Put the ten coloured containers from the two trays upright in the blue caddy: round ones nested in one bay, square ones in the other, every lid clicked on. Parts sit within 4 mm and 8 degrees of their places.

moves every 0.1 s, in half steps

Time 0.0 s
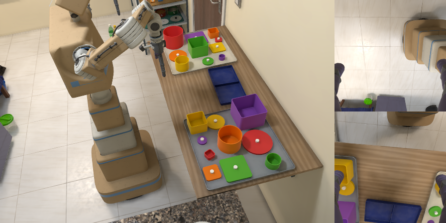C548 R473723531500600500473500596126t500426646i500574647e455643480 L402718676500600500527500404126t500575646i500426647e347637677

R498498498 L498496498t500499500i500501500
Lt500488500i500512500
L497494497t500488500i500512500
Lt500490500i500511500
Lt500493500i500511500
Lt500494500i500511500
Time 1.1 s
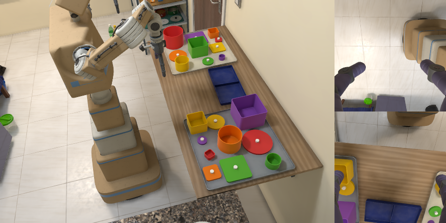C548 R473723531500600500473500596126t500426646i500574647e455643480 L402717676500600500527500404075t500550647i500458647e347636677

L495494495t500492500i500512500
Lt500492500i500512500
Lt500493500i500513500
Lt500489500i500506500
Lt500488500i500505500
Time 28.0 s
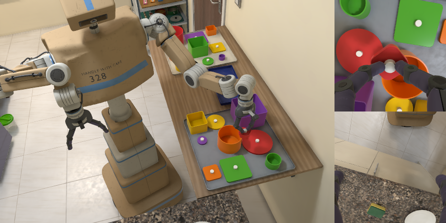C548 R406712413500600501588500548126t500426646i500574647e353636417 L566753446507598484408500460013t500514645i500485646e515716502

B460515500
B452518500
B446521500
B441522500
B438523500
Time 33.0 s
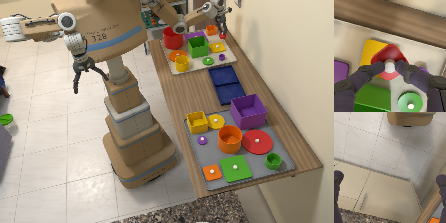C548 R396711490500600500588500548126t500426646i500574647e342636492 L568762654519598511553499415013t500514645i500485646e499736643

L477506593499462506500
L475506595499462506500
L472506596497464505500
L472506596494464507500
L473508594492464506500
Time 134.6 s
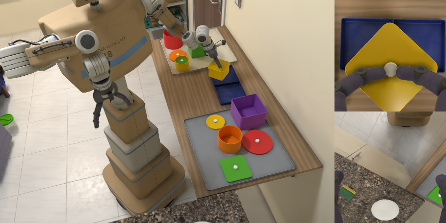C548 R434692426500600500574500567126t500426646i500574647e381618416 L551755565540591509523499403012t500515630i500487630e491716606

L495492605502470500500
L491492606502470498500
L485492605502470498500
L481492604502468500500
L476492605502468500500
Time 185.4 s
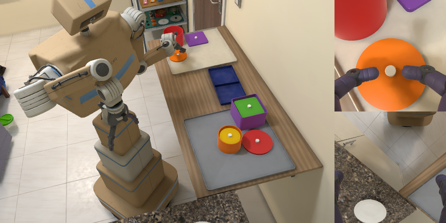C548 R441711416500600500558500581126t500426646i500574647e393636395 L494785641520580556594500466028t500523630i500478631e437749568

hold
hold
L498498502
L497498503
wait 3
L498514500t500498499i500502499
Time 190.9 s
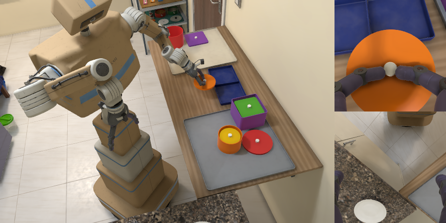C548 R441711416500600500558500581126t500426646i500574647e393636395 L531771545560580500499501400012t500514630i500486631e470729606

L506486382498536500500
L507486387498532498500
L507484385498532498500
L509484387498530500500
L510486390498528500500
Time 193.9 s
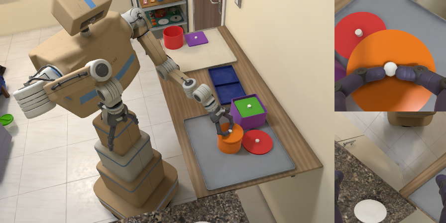C548 R441711416500600500558500581126t500426646i500574647e392636395 L552771456553576462443499418012t500515630i500486631e480732533

L500508502
L502502498500500500500
L500502498507500506500
L500506500510500510500
L500512502508500508500
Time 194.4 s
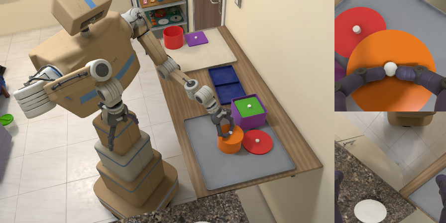C548 R441711416500600500558500581126t500426646i500574647e392636395 L553773456550579465443500418012t500515630i500486631e481730531

L498518502
L497524503
L497532503t500493497i500512494
L497532505t500492497i500514494
Lt500491497i500516494
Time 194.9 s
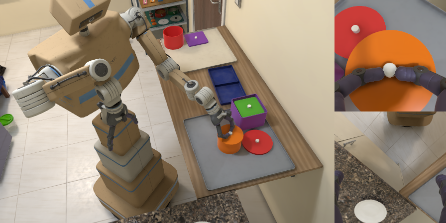C548 R441711416500600500558500581126t500426646i500574647e393636395 L553774455551579465443500418013t500514628i500485629e482729529

Lt500490496i500518492
Lt500489495i500519491
L499526506
L499512506
L499492506
L499466506
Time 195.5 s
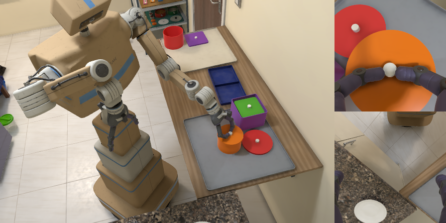C548 R441712415500600500558500581126t500426646i500574647e393637395 L553774455549580466443501418012t500514629i500486630e482729529

L498436508
L497408516498498500500
L500392527498496500500t500489494i500517490
L507394541500494500500t500488493i500519489
L514404558500490500500
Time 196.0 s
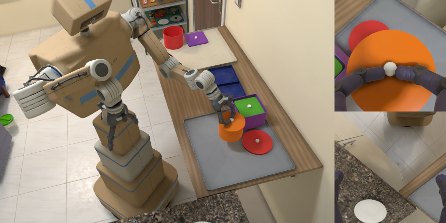C548 R441711416500600500558500581126t500426646i500574647e392636395 L553751461550580467445500417012t500514630i500486631e485728531

L519430580500486500500i500519488
L519454597500484500500
L519474609502480500500
L517488615502478500500
L516496612500480500500
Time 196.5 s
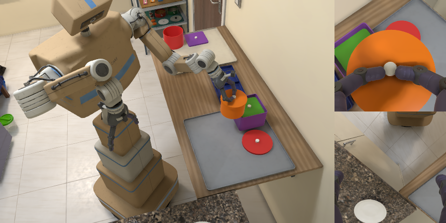C548 R441711416500600500558500581126t500426646i500574647e392636395 L559741486555580475459500409012t500514630i500486631e488731543

L513498614500478500500
L510498613502476500500e496516554
L505496614502476500500
L502496611500478500500
L499498613500476500500
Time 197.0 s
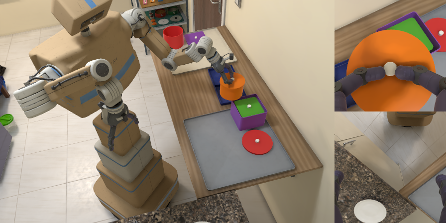C548 R441711416500600500558500581126t500426646i500574647e392636395 L561741517559580486478499403012t500514630i500486631e486736558

L497498614502474500500
L494496611502474500500
L491496613502474500500
L487498612500474500500
L483498611500474500500
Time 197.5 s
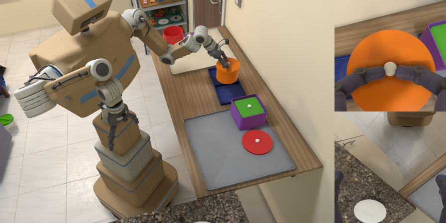C548 R441711416500600500558500581126t500426646i500574647e392636395 L560741544560580499498500400012t500514630i500486631e481739573

L479496610502472500500
L475496611502472500500
L472496606502472500500
L470496606502472500500
L466498607502470500500
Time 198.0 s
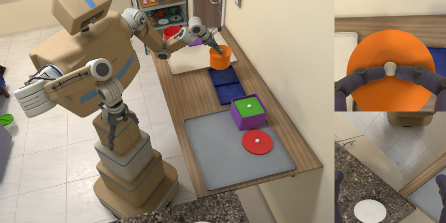C548 R441711416500600500558500581126t500426646i500574647e392636395 L553741578558580515526500403012t500514630i500486631e473739586

L462496604500470500500
L460496604500470500500
L456498603502470500500
L453496600502470500500
L449496599502470500500
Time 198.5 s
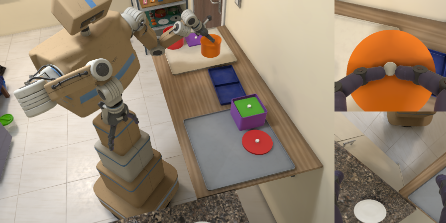C548 R441711416500600500558500581126t500426646i500574647e392636395 L544741603553580528548499412012t500514630i500486631e463739595

L445498600502468500500
L443498598502468500500
L442496596502470500500
L438498595500470500500
L436498592500470500500
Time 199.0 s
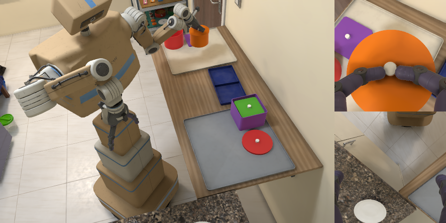C548 R441711416500600500558500581126t500426646i500574647e392636395 L527741633542580543573499431012t500514630i500486631e454739600

L433498589502470500500
L428498591502470500500
L427498590502470500500
L425498586502472502500
L424500583502472502500
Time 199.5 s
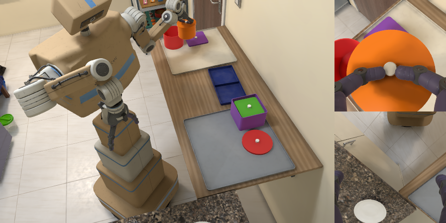C548 R441711416500600500558500581126t500426646i500574647e392636395 L509741657529580553588499452012t500514630i500486631e448738603

L422500583502472500500
L421500579500474500500
L427502570500478500500
L444506551502482500500
L462510532502488502500
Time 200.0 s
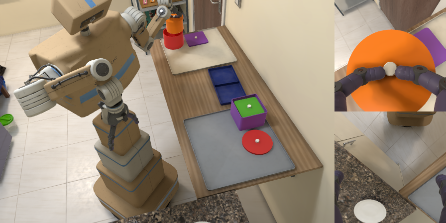C548 R441711416500600500558500581126t500426646i500574647e393636395 L490742676518580557596499472012t500514630i500486631e446737604

L480508516
L491500504502498500500
hold
hold
hold
hold
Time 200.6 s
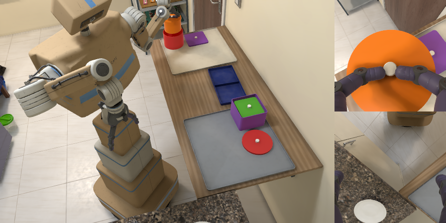C548 R441711416500600500558500581126t500426646i500574647e393636395 L488744678515580558597500474012t500514630i500486631e445737604

L497496497
L495496497
L495496497
hold
hold
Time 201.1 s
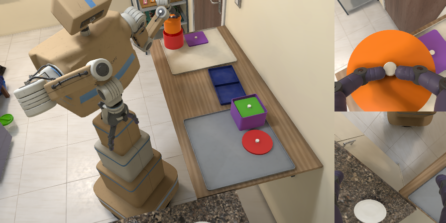C548 R441711416500600500558500581126t500426646i500574647e393636395 L488744678515580558597500474012t500514630i500486631e445737604

L498516500
L498536498
L498548498
L496552499
L496552499
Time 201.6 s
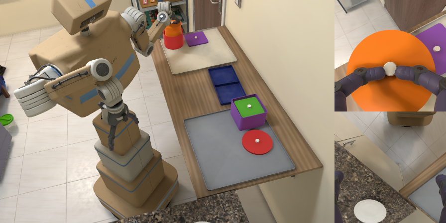C548 R441711416500600500558500581126t500426646i500574647e393636395 L488754678515580558597500474012t500514630i500486631e446741597

L496552499
L496552499
L498552500
L497544497
L497534497
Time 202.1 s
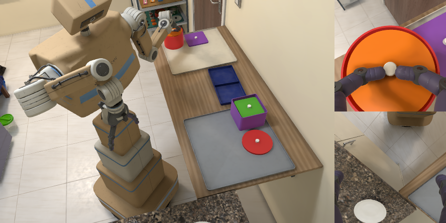C548 R442711416500600500558500581126t500426646i500574647e393636395 L488769678515580558597500474012t500514630i500486631e452745588

L496522499
L496510499
L496504499
Lt500491495i500515491
L498496500t500497498i500505497
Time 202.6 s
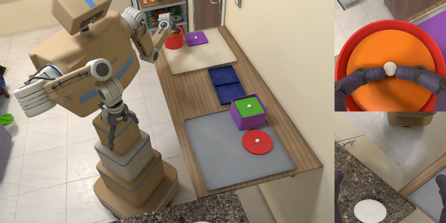C548 R441711416500600500558500581126t500426646i500574647e393636395 L488772678515580559597500474012t500514630i500486631e454745585

Lt500501500i500499500
L498494500t500503500i500497500
Lt500506500i500495500
Lt500507500i500492500
Lt500504500i500495500
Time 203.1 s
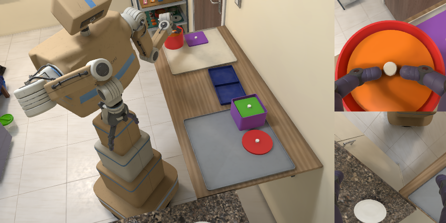C548 R441711416500600500558500581126t500426646i500574647e393636395 L488772678515580558597500474022t500520630i500481631e453745586

hold
L496494501
L498474502
L506456501
L537456508500502500500
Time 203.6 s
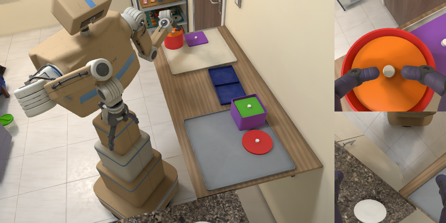C548 R441711416500600500558500581126t500426646i500574647e393636395 L490766678515580559597500474027t500522630i500479631e451744589

L570466516500506500500t500501500
L587478522
L592490521500504498500
L592500521500504498500
L588512518
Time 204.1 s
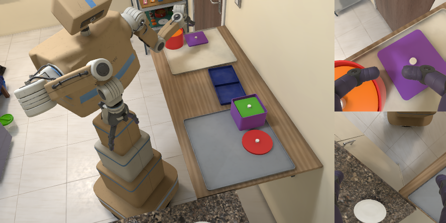C548 R442711416500600500558500581126t500426646i500574647e393636395 L514764684517580558596500471027t500523630i500479631e463737600

L579534516e560474507
L562556514e551478501
L543570510498502498500e540486495
L524570503
L509556498500502498500
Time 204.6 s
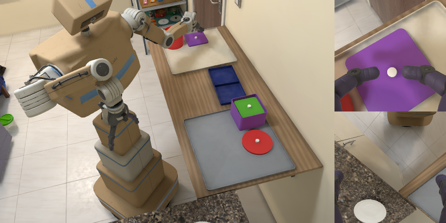C548 R442711416500600500558500581126t500426646i500574647e392637395 L527781687518580557596500471027t500523630i500479631e475731601

L500538498
L497520497
hold
hold
L498498500
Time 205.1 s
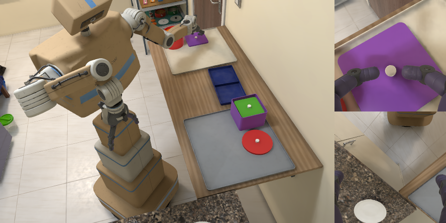C548 R441711416500600500558500581126t500426646i500574647e392637395 L527785687518580557595500470027t500523630i500479631e476731600

hold
hold
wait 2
L496512499t500498500i500501500
L498526500
L498530500
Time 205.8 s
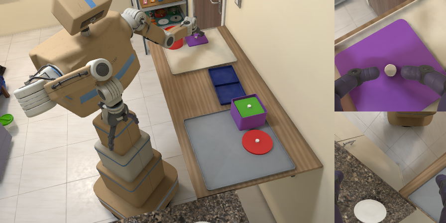C548 R441711416500600500558500581126t500426646i500574647e392637395 L528788687518580557595500470025t500521630i500479631e477731600

L496528501
L496520499
L496506499
L496500499
hold
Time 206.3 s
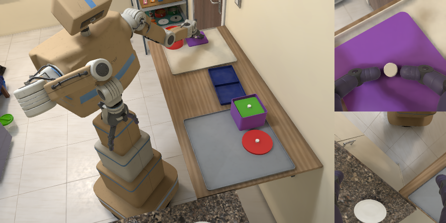C548 R441711416500600500558500581126t500426646i500574647e392637395 L527793687518580558595500470024t500521630i500480631e478730601

Li500499500
Lt500496500i500505500
L497500497
Lt500496500
Lt500497500i500505500
L496500499t500497500i500505500
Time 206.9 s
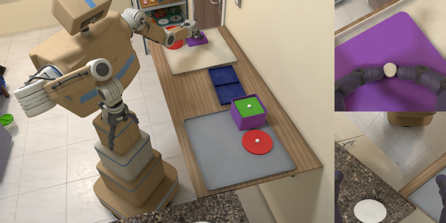C548 R441711416500600500558500581126t500426646i500574647e392637395 L527793687518580558595500470015t500516630i500485631e478730601

Lt500501500i500500501
Lt500498498i500506497
Lt500494496i500512493
Lt500490494i500516490
hold
Lt500489495i500517491
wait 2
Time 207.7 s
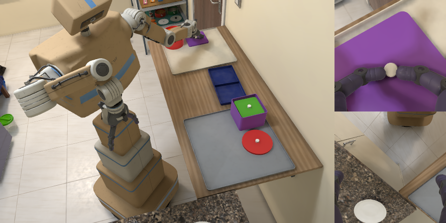C548 R441711416500600500558500581126t500426646i500574647e392637395 L528793687518580558595500470012t500515629i500487630e478730601

L500474492500502500500i500517490
L506448481500504500500
L524434458500510500500t500490495i500516491
L537436435500516500500t500489494i500517489
L545448420500520500500e486522470
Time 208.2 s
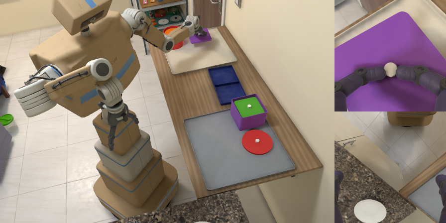C548 R441711416500600500558500581126t500426646i500574647e392637395 L534780676524580556592500461012t500515630i500487631e476734595

L548458412500522500500
L547466408500522500500
L545472408500522500500
L545476408500524500500
L544476405498526500500
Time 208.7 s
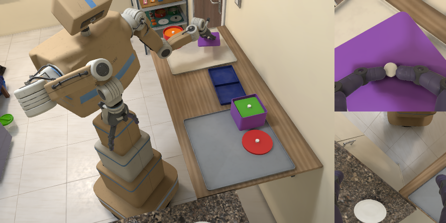C548 R442711416500600500558500581126t500426646i500574647e392637395 L548773651535579550582500443012t500515630i500487631e473739588

L543480401498526500500
L541482400500526500500
L541482400500526500500
L536484404498526500500e501502488
L534486401498526500500
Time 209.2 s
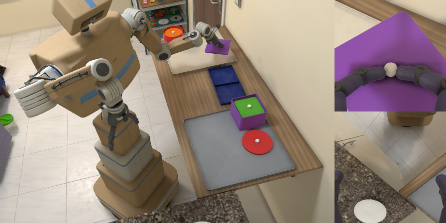C548 R442711416500600500558500581126t500426646i500574647e392636395 L559769624545580540566501425012t500515630i500487631e472740585

L532486401498526500500
L533486399498526500500
L531484396500528500500t500491495i500515491
L529486398500528500500t500492496i500514492
L527486397498526498500t500491495i500515491
